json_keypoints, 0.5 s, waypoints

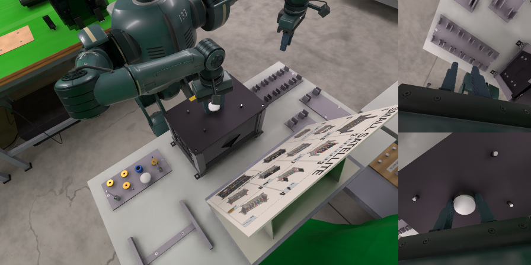R 359 -7 203, 0 0 -100, -27 -96 0, 41. L 320 352 237, 0 0 -100, 31 -95 0, 27. Base. Camera 731 -255 763, -49 23 -84, 57 81 -11
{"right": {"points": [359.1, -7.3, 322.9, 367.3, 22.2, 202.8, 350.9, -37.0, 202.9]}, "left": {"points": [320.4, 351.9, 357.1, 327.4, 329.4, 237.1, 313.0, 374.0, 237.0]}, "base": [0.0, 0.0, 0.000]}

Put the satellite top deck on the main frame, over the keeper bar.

{"right": {"points": [358.9, -7.4, 309.6, 365.9, 17.5, 189.6, 352.1, -32.3, 189.6]}, "left": {"points": [320.3, 351.9, 357.1, 327.3, 329.4, 237.2, 312.9, 373.9, 237.1]}}
